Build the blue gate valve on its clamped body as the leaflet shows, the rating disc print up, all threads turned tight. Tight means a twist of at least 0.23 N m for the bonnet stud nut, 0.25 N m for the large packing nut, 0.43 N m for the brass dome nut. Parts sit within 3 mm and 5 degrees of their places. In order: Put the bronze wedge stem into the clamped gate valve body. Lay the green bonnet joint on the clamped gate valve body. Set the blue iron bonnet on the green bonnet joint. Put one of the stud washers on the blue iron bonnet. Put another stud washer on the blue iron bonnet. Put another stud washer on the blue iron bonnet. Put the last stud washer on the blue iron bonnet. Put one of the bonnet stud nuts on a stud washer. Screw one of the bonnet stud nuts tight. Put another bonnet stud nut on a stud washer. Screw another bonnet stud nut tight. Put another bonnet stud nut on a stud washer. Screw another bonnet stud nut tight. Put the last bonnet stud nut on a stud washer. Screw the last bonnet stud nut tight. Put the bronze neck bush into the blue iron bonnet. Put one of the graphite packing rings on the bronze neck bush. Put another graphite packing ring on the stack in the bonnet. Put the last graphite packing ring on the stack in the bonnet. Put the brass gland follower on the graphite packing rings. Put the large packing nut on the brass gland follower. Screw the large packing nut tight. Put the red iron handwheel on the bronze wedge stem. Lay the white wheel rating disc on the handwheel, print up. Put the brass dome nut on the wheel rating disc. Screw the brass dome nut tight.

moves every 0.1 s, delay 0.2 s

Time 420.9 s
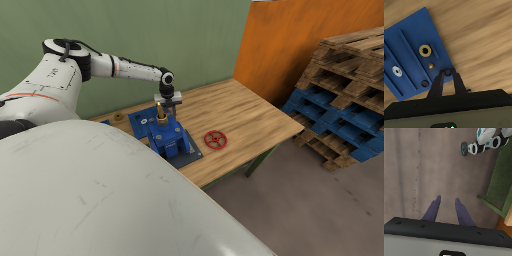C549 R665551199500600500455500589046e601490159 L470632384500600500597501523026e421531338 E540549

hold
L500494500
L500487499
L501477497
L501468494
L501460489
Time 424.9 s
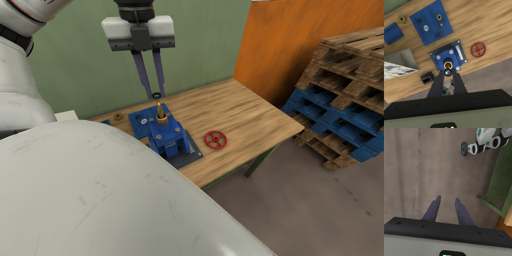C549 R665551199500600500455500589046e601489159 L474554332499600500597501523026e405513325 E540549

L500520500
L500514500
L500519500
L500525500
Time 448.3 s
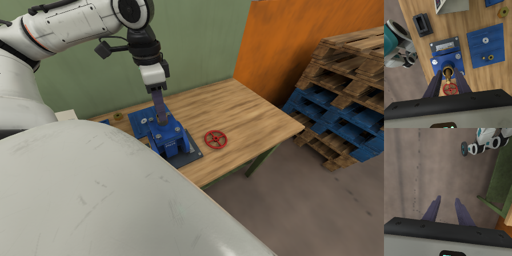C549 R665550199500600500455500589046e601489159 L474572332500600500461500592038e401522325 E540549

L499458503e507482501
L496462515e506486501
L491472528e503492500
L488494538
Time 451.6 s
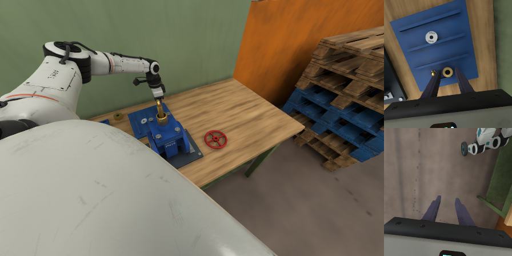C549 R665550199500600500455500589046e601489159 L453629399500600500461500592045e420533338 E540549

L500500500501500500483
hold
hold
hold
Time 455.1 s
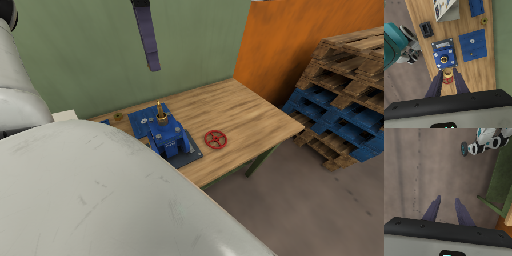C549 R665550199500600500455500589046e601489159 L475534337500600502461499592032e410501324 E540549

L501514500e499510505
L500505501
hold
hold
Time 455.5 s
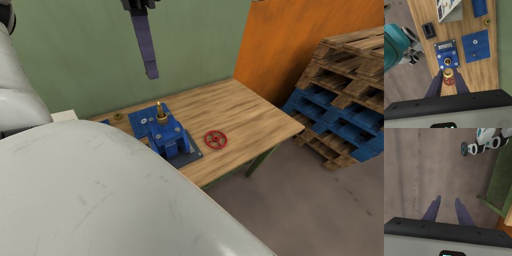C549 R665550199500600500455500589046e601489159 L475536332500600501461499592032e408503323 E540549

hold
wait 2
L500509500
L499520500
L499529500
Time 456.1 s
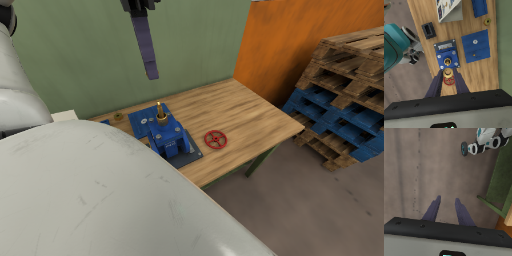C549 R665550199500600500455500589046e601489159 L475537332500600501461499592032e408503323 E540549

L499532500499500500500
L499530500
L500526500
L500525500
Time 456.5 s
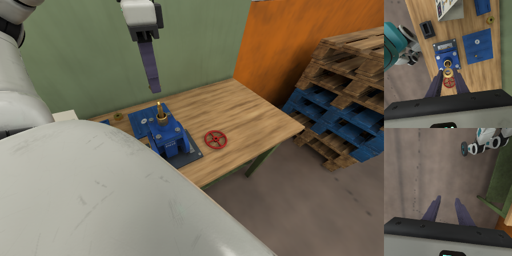C549 R665550199500600500455500589046e601489159 L474548332500600501461499592032e406509324 E540549

L500525500
L500520500
L500514500
L500518500
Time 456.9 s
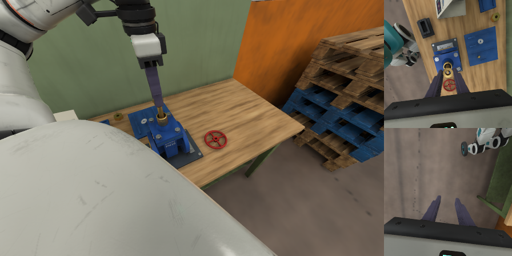C549 R665550199500600500455500589046e601489159 L474559332500600500461500592032e403515325 E540549

L500525500
L500521500
L500511500
L500506500
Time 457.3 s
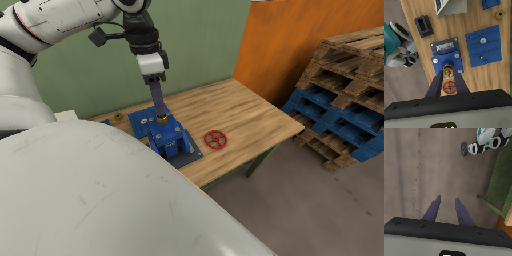C549 R665550199500600500455500589046e601489159 L474568332500600500461500592032e402519325 E540549

L500505500
hold
hold
hold
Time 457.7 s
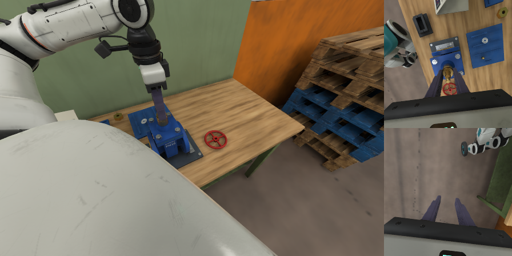C549 R665550199500600500455500589046e601489159 L474572332500600500461500592032e401521325 E540549

L500500500500500500513
hold
hold
hold
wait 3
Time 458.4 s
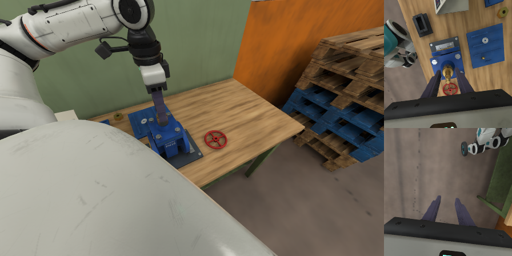C549 R665550199500600500455500589046e601489159 L474572332500600500461500592045e401521324 E540549

hold
L500490500e501493499
L500478500e503487499
L500465500
L500457503
L498459515500498501500
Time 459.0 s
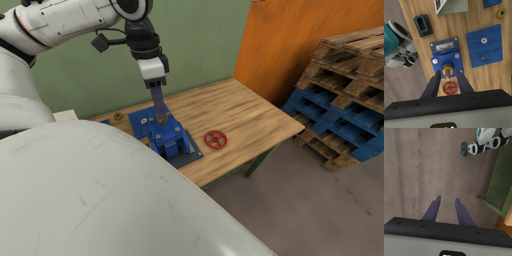C549 R665550199500600500455500589046e601489159 L474567332500600500460500592045e402518324 E540549

L496468529500496501503
L493486542500494500500
L491503550500493500504
L490512553500493500500e504500503
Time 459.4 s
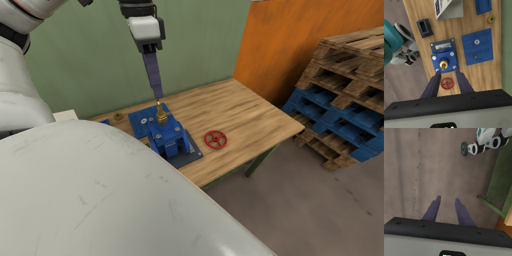C549 R665550199500600500455500589046e601489159 L473551339500600500458500591045e405511325 E540549

L490514553501493500500
L489515552502493500500
L487518550501493501503
L482524545501493501500
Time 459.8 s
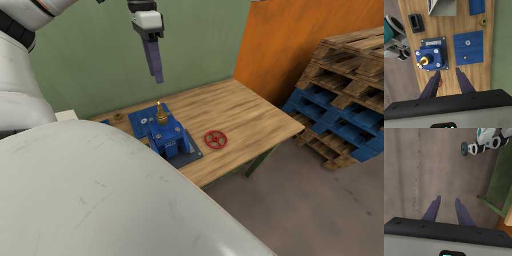C549 R665550199500600500455500589046e601489159 L469553360500600499449501586049e407511326 E540549

L476530539502493500500
L470535531502493500500
L467538526501493500503
L467539523501493500500
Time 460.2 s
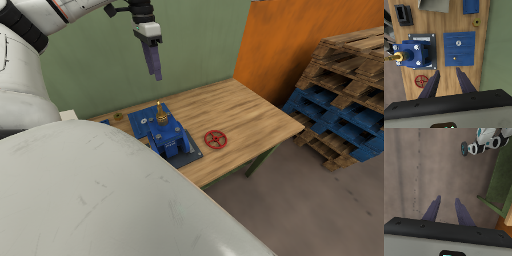C549 R665550199500600500455500589046e601489159 L461563380500600499440500580052e409514329 E540549

L467538522501493500500
L464536519501493501500
L460534514501493501500
L456530507501493500500
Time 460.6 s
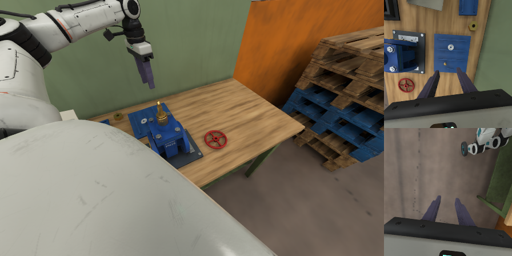C549 R665550199500600500455500589046e601489159 L449577389500600499433501574055e406521328 E540549

L453527502501493500500
L452525499500493500500
L452524498500493500500
L451524498500493500500
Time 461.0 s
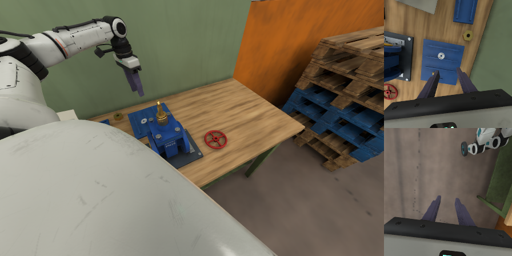C549 R665550199500600500455500589046e601489159 L428593393500600500424500566055e400528324 E540549

L451524498500493501500
L452524498501493501500
L453526497501493501500
L460530498500495500500
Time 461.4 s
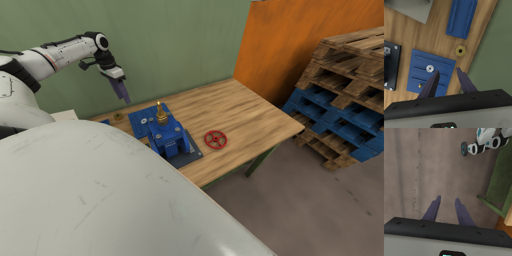C549 R665550199500600500455500589046e601489159 L407603392500600499418501557055e394534319 E540549

L469533499500496500500
L483530500
L494525500
L500514501
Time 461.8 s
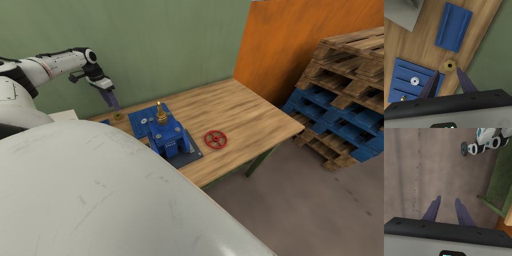C549 R665550199500600500455500589046e601489159 L390616391500600499413501550055e393535317 E540549

L500504500
hold
hold
hold
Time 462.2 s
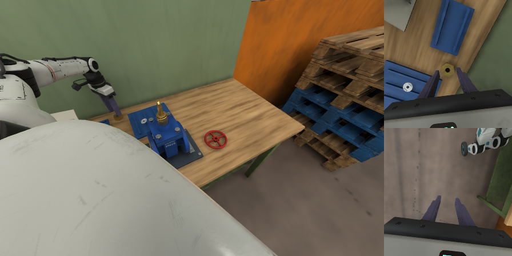C549 R665550199500600500455500589046e601489159 L388623391500600500413500550055e395535319 E540549

L501507500
L502513500
L501517501
L500519501
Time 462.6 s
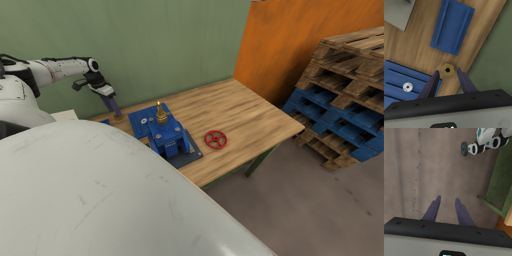C549 R665550199500600500455500589046e601489159 L388624391500600500413500550055e395535319 E540549

L500516500
L500511500
L500506500e502503501
L500503500e500503499
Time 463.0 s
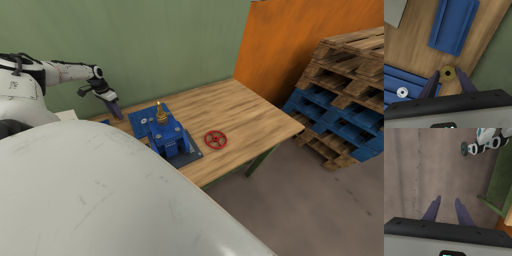C549 R665550199500600500455500589046e601489159 L388632391500600500413500550055e398534323 E540549

Le500501499
hold
hold
L500500500500499500485
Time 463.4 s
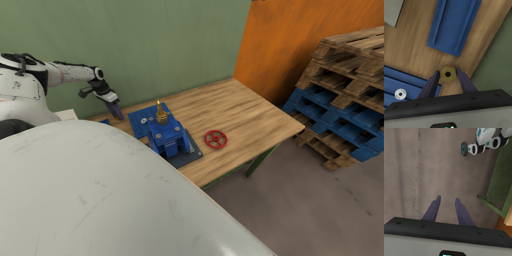C549 R665549199500600500455500589046e601489159 L389633391500600500413500550055e399535323 E540549

hold
hold
hold
hold
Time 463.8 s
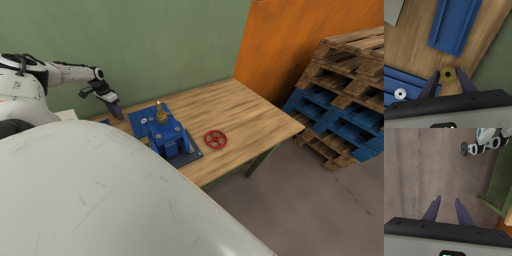C549 R665550199500600500455500589046e601489159 L389633391500600500413500549055e399535323 E540549

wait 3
L500500500500500500494
hold
hold
L500493500
L501485500
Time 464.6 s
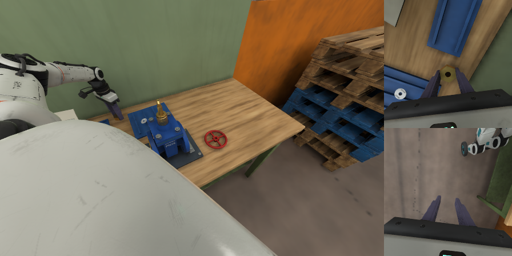C549 R665550199500600500455500589046e601489159 L389633391500600500413500549046e399535323 E540549

L505474501
L511465502
L522460503500498500500
L532460503500497500500
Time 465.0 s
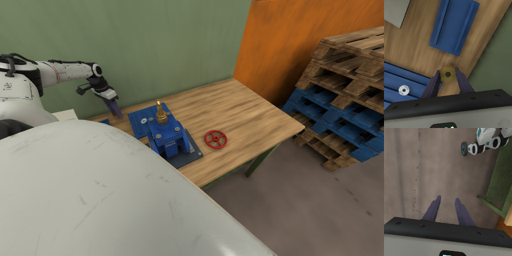C549 R665549199500600500455500589046e601489159 L389627391500600500413500549046e396535320 E540549

L540463502499496500500
L545467501499496500500
L547469501500497500500
L546469500500497500500
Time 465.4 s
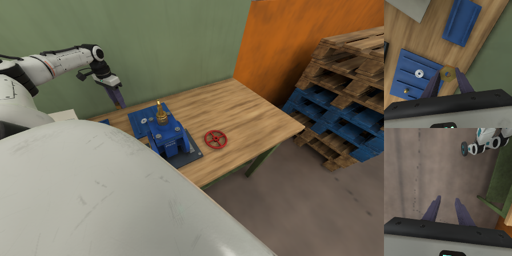C549 R665549199500600500455500589046e601489159 L402610392500600500411499545046e394534318 E540549

L546469500499496499500
L546469501499496499500
L547469501500496500500
L546469499500497500500
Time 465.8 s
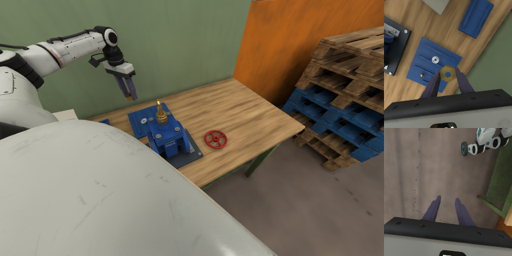C549 R665549199500600500455500589046e601489159 L422596393499600500408499540046e397531322 E540549

L544468495500497500500
L541467489500496499500
L535467479500496499500
L529466470499496500500
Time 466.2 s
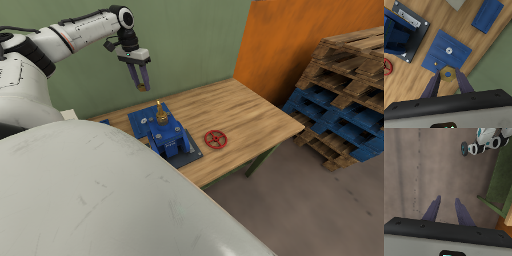C549 R665550199500600500455500589046e601489159 L442583393499600500406499535046e405525328 E540549

L524466464499496500500
L521467461499497499500
L520467460499497499500
L520467459499496500500
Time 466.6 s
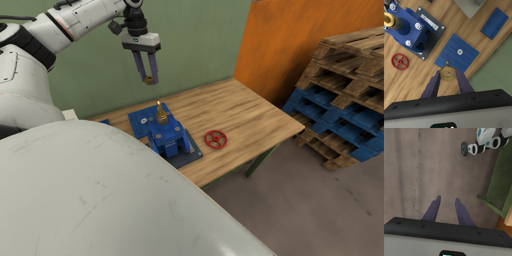C549 R665550199500600500455500589046e601489159 L455568381499600501404499529046e406522329 E540549

L521467459499496500500e504486500
L521468460499497500500e505477498
L520468460499497500500e505473496
L520469460499496500500e506472495
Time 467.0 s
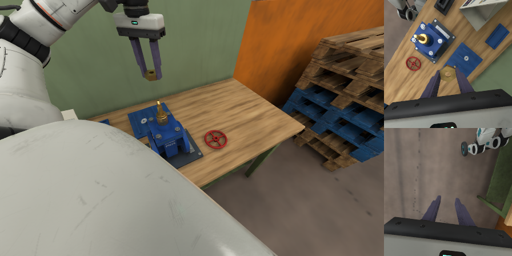C549 R665550199500600500455500589046e601489159 L465554364499600501403499524046e407519328 E540549

L518478459499496499500e505478495
L515491462499497499500
L509507476
L504517492
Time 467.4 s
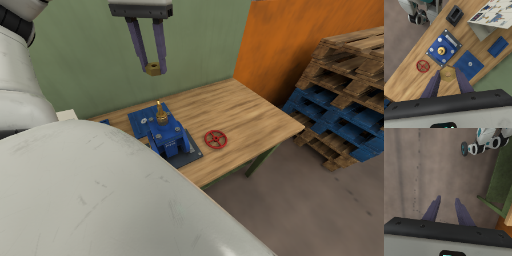C549 R665550199500600500455500589046e601489159 L473542346499600501402499518046e409508326 E540549

L501515499
L500506500499500500500
L500500500
hold
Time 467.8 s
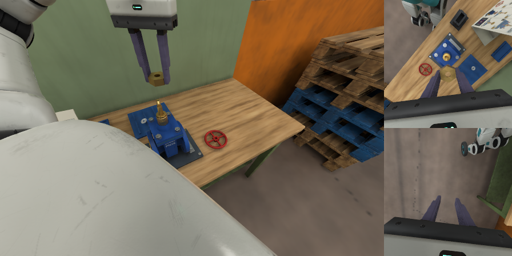C549 R665549199500600500455500589046e601489159 L475546340500600500401500517046e408509326 E540549

hold
hold
hold
L499503494
L498507487
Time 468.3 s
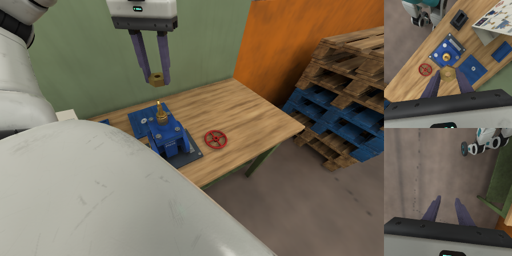C549 R665549199500600500455500589046e601489159 L475546340499600500401500517046e408509326 E540549

L498511481
L498514480
L498515487
L499518495
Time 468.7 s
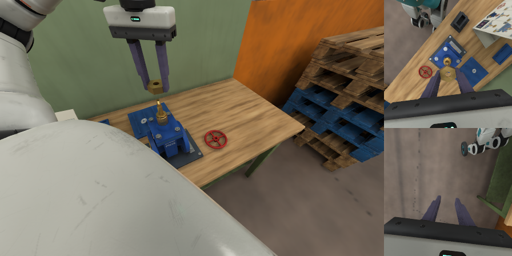C549 R665549199500600500455500589046e601489159 L475550334500600501401499517046e407511326 E540549

L500529499
L500538500
L500530500500500499500
L500516500
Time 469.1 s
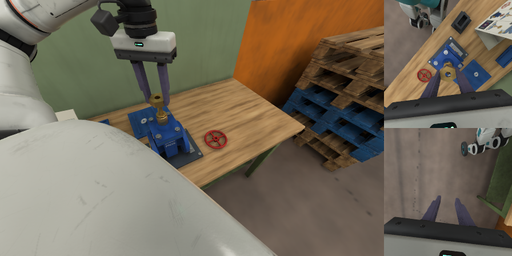C549 R665550199500600500455500589046e601489159 L474561332499600500401499517046e404516326 E540549

L500512500
L500513500
L500510500
L500506500
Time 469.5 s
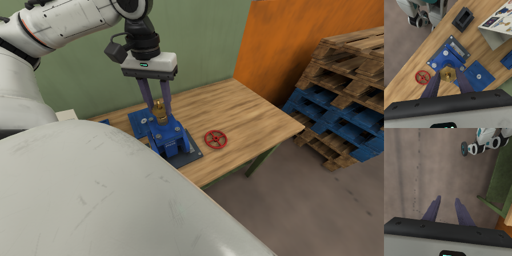C549 R665550199500600500455500589046e601489159 L474570332500600500401500517046e402521325 E540549

hold
hold
hold
L500500501500522500500
